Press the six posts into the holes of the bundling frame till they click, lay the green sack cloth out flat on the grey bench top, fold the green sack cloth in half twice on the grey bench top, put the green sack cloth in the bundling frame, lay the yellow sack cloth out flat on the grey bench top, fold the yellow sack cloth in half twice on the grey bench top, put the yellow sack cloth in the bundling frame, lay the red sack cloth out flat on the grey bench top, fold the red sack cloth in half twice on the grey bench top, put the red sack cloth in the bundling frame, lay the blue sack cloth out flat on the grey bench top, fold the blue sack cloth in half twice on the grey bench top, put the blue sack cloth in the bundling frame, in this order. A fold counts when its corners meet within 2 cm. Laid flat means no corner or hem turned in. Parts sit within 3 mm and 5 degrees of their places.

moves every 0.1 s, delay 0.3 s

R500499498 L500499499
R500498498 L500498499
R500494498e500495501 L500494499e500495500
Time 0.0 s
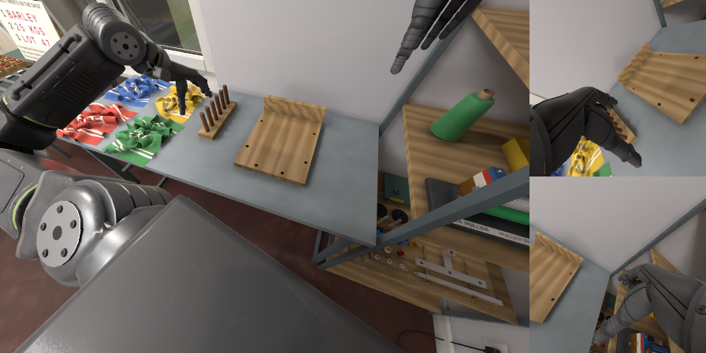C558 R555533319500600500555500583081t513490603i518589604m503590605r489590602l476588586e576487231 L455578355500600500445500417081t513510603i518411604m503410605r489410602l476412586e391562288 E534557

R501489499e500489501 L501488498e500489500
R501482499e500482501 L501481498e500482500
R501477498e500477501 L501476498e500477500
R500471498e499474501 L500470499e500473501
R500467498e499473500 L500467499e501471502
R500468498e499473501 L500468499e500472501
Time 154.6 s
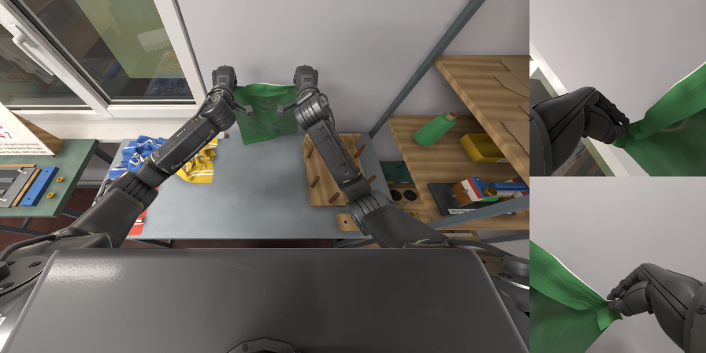C563 R530599377500568573500427568000t511532605i520539605m502540606r492536547l482535543e571614272 L476599377500568573500573432000t513471604i521462604m505463605r492464547l482465543e420603280 E500562

R500545447490500500500 L500545447490500500500e488515465
R500546447489500500500 L500546447489500500500e489513466
R500547447488500500500 L500547447489500500500e490512466
R500548447489500500500 L500547447489499500500e491511466
R500548448489500500500 L501548448489500500500e493509466
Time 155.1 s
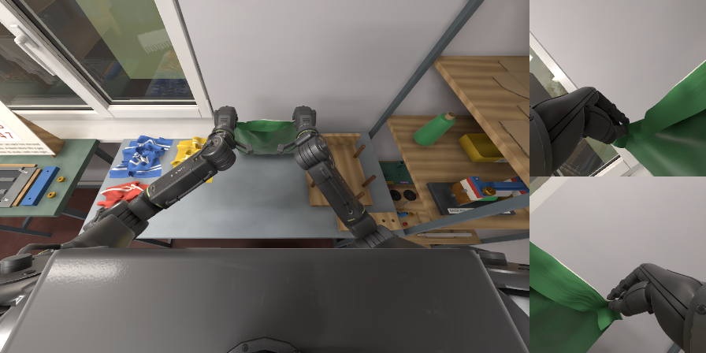C563 R530617355500575566500434575000t511532605i520539605m502540606r492536547l482535543e575622252 L476617355500575566500566425000t513471604i521462604m505463605r492464547l482465543e414611264 E500562

R501548448490500500500 L501548448489500501500e493507466
R500548448489500500500 L501547448490500500500e494506467
R500548448489500499500 L500547448489500500500
R500547448488500499500 L500547448489500500500
R500546448488500500500 L500547448488500500500
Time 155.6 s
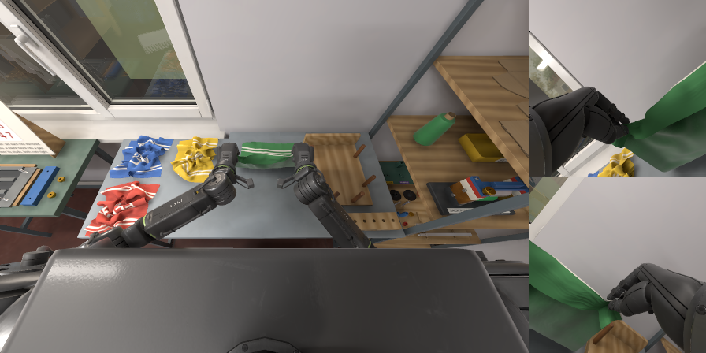C563 R530638333499584554500446584000t511532605i520539605m502540606r492536547l482535543e578624232 L476638333500584554500554416000t513471604i521462604m505463605r492464547l482465543e411615250 E500562

R500546448488500500500 L500547448488500500500
R500546448488500500500e503491465 L500546447488500501500e498501473
R501546447488500500500e503490468 L500545447488500501500e499500475
R501545446487500500500e503489471 L501544447487500500500e499500477
R500544446487500500500e502490473 L500544447486500500500e500500478
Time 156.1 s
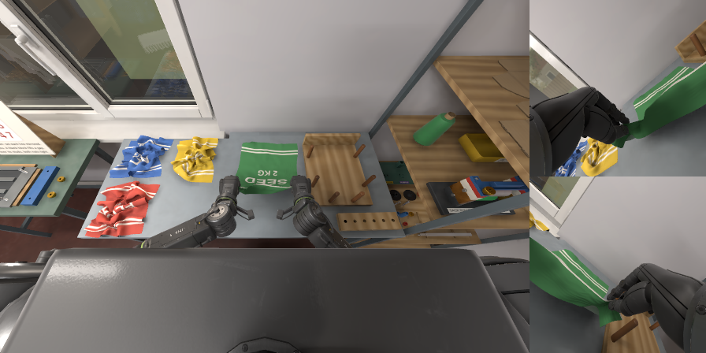C563 R530657311500592539499461592000t511532605i520540605m502540606r492536547l482535543e579622215 L476658311500592539500539408000t513471604i521462604m505463605r492464547l482465543e409616237 E500562

R500543445487500500500e501490474 L500543445486500500500e501500478
R500540444488500500500e500489474 L500540444488500500500e502499477
R500535442491500500500e498486470 L501535441491500500500e502498474
R500530441e496484467 L501530441e503497472
R500523447e496484470 L501523447e503497475
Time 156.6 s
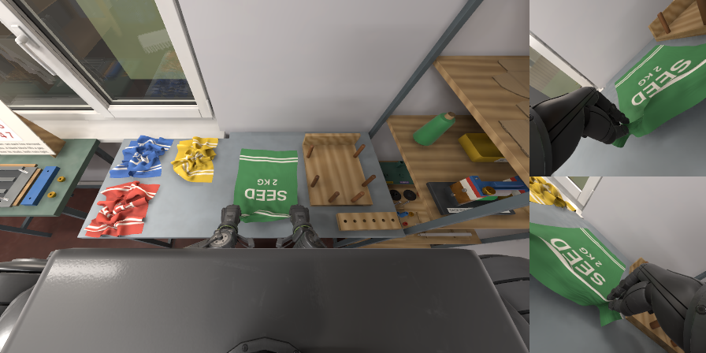C563 R530675291500597523499477597000t511532605i520540605m502540606r492536547l482535543e580618206 L476675290500597523500523403000t513471604i521462604m505463605r492464547l482465543e409616229 E500562

R500517458 L500516458
R500510474 L500509474
hold
hold
hold
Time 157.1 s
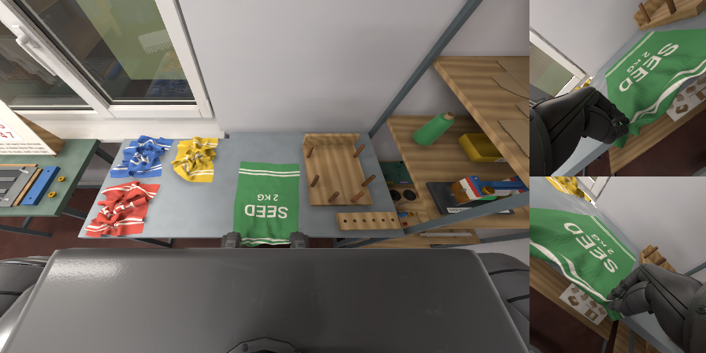C563 R530686269500598518499482598000t511532605i520540605m502540606r492536547l482535543e579611193 L476686268500598518500518402000t513471604i521462604m505463605r492464547l482465543e410615219 E500562

hold
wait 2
R501500501 L500500502
hold
hold
R500500501
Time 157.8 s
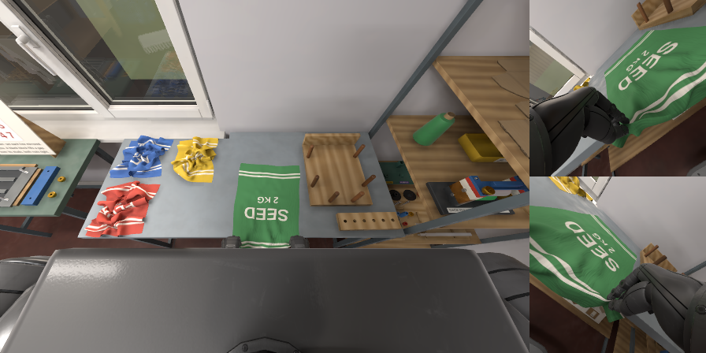C563 R530686267500598518499482598000t511532605i520540605m502540606r492536547l482535543e579611192 L476686267500598517500517402000t513471604i521462604m505463605r492464547l482465543e410615218 E500562

hold
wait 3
Rt503518493i498493497m503493495 Lt501484494i497505497m500505496
Rt502505497i500505500m503502498r500498502l500500501 Lt500495498i499494501m501493500r500502502l501501502
R500499500t501488500i501518502m502518501r500498506l500499503 Lt500510500i500480502m501478501r500502507l500501503
Rt500480500i499523501m500520500r500498507l501497505 Lt499516500i500474501m500477501r500501505l501502506
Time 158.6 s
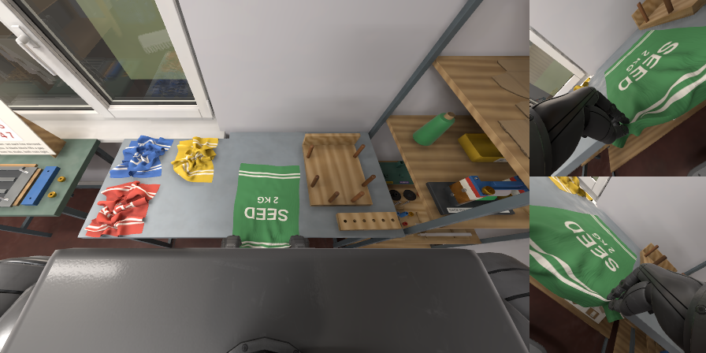C563 R530686268500598518499482598000t511532605i520540605m502540606r492536547l482535543e579611192 L476686268500598517500517402000t513471604i521462604m505463605r492464547l482465543e410615218 E500562

Rt500479500i500518500m500518499l501498505 Lt500517501i500479500m499480500r500501503
Rt500488500i499512499m500512499r500500503 Li499487499m499489500r500500502l500501503
Rm500506499 Lt500504500
Rt500499500i499503500m500503500l500500501 Lt500501500r500500502l500500501
Rl500500501
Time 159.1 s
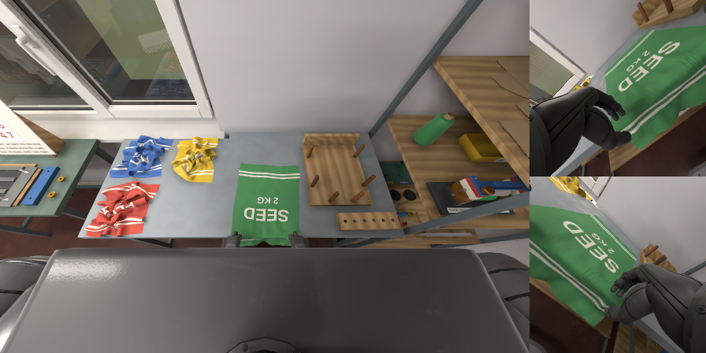C563 R530686268500598518499482598031t513517605i521561606m505560606r492534554l482533548e579611192 L476686268500598517500517402032t512484604i521439606m506439605r492466553l482467548e410615218 E500562

hold
Lr500500501
L500499500
R500499500
hold
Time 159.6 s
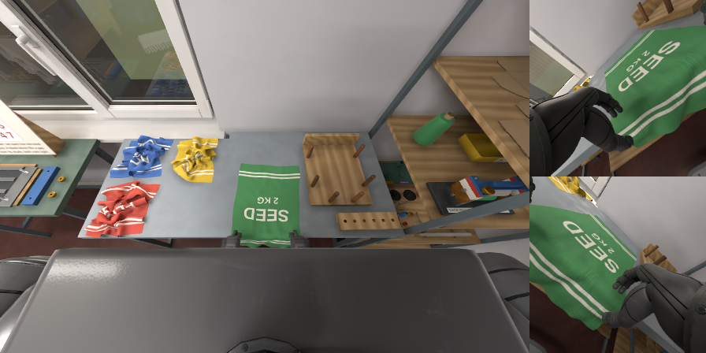C563 R530686268500598518499482598041t513512604i520566606m505566605r492534555l482533550e579611192 L476686268500598517500517402041t513488604i520434605m505434605r492466555l482467550e410615218 E500562

L500499500
R500499500 L500498500
hold
R501498500
R501493501 L500494501
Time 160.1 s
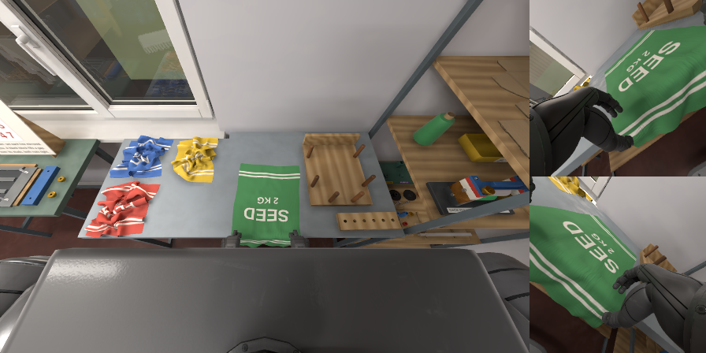C563 R530686268500598518499482598041t513512604i520566606m505566605r492534555l482533550e579611192 L476686267500598517500517402041t513488604i520434605m505434605r492466556l482467550e410615218 E500562

R500482502 L501482501
R499475510499500500500 L502475511500501500500
R499476527498498499500 L505476529498503500500
R499484546496497499500 L508484548497505501500e501506531
R498492560495496499500 L511493561495507501500e506510543
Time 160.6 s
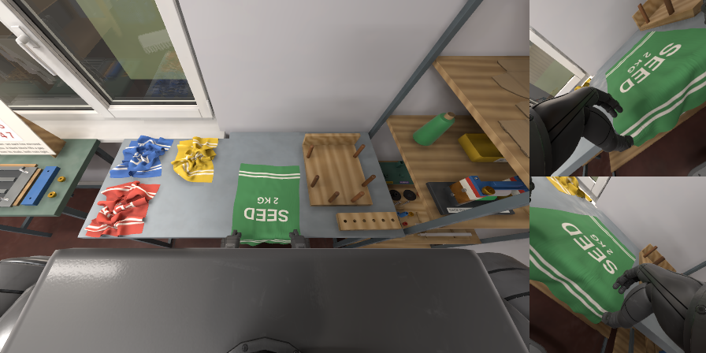C563 R530682268500598517500483598041t513512604i520566606m505566605r492534555l482533550e580610191 L477682268500599517500517401041t513488604i520434605m505434605r492466556l482467550e409614218 E500562

R498498566494495500500 L512498568494508501500e509510549
R498501568494495500500 L512501571494508501500e512509552
R498501568494495500500 L513501571494509500500e514506553
R498501568495495500500 L513500570495509500500e516503555
R498501567495495500500 L513500570495509500500e517499556
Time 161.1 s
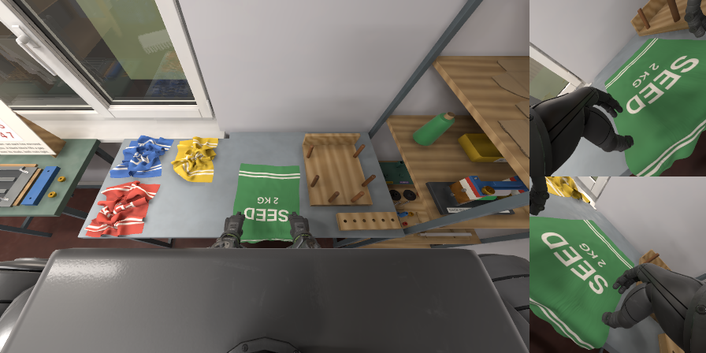C563 R529678288500599511495489599041t513512604i520566606m505566605r492534555l482533550e582619210 L480678289500599511492511401041t513488604i520434605m505434605r492466556l482467550e411617234 E500562

R498501566494494500500 L512501569494509500500
R498506563494495500500 L511506565494508500500
R499517556496496500500 L509516558496506500500
R500526544 L506526545
R501530529 L503530529
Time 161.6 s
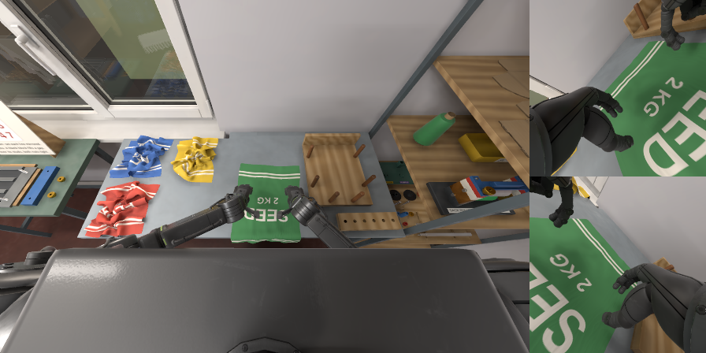C563 R528679316500600503487497599041t513512604i520566606m505566605r492534555l482533550e579624237 L485679318500600503479503402041t513488604i520434605m505434605r492466556l482467550e419617257 E500562

R500526520 L501526520
R499516520 L498517519
R497507525501499500500 L496508524501499500500
R496502531 L495502529
R495501534500498500500 L494501532500498500500
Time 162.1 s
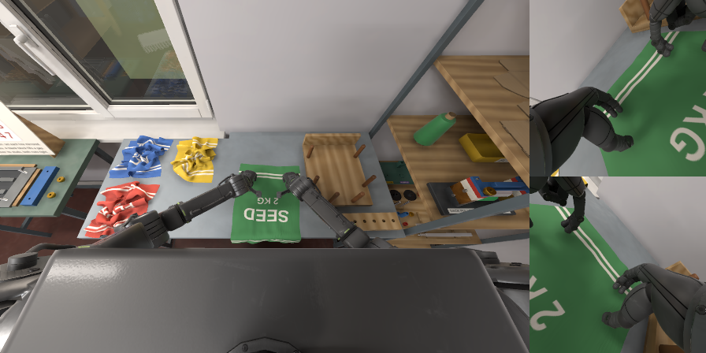C563 R528689332500600500484500599041t513512604i520566606m505566605r492534555l482533550e572624250 L487689334500600500475500403041t513488604i520434605m505434605r492466556l482467550e429617265 E500562

R496501535t500501500 L494501533t500499500
R495501535500498499500 L494501533500498500500e516489524
R496501535i501502500 L494501533m500498500
R495501535500498500500i501503500 L494501533500498501500t500498500
R496501535i501504500 L494501533
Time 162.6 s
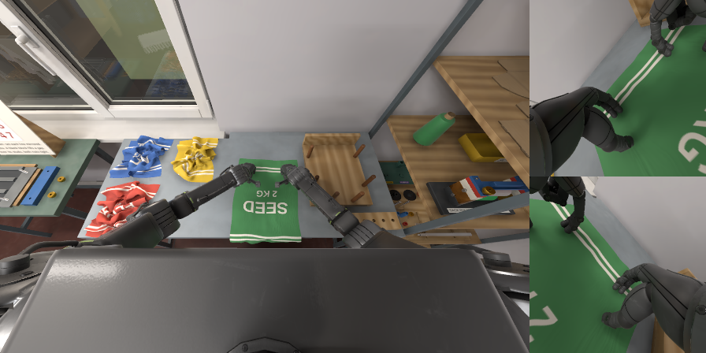C563 R526690346500600500482500598041t513512604i519564605m505566605r492534555l482533550e566621263 L486690347500600500477500403041t513488604i520435605m505435605r492466556l482467550e435614274 E500562

R496501534500499500500 L495501532500498500500m500498501
R496501532500499499500t500502500 L495501529i500498500
R497496525i500503500m500500501 L496496523
R498486513 L497486512501499501500
R501476499e519504493 L497477498501498501500
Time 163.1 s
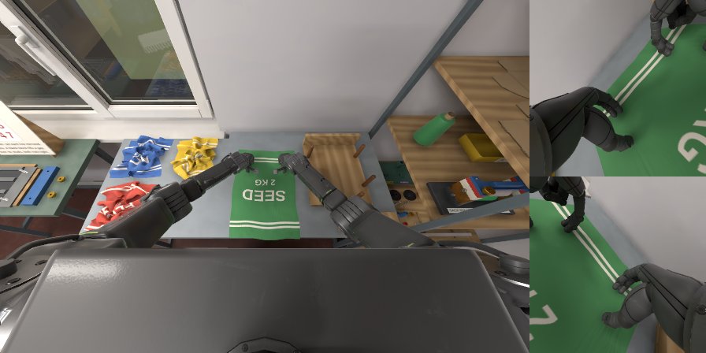C563 R525690359500600500480500598041t513512604i520565605m505566605r492534555l482533550e559615275 L484690359500600500478500402040t513488604i520435605m505434605r492466556l482467550e442609282 E500562

R505469482501503500500t500499500i500499500 L494469482501496500500t500501500i500501500
R510471465501506500500t500499500 L490471466500494500500m500501499
R515479452500509501500 L484478453500491500500e452511469
R519487447500511501500i500499500 L481487447500489500500e457511465
R520493446500511500500 L481493446500489500500
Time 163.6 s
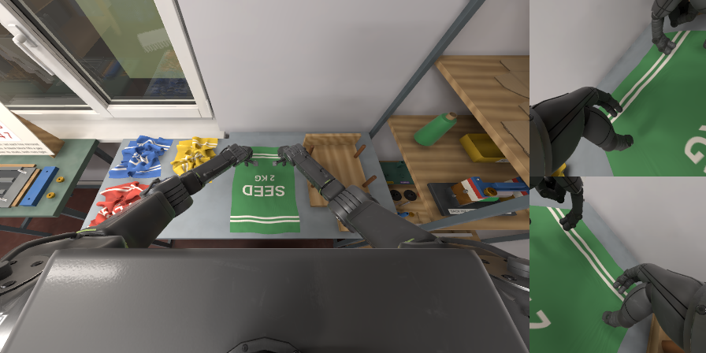C563 R524684363501600500480500598041t513514604i520568605m506566606r492534555l482533550e560613277 L482684362500600500481500402041t513487604i520434605m505433606r492466556l482467550e440608282 E500562

R518495451500511500500 L483495451500490500500
R515496459500509500500 L486496459499492500500
R511497471499507500500 L490497470499494500500
R506498483 L494499483499496500500
hold
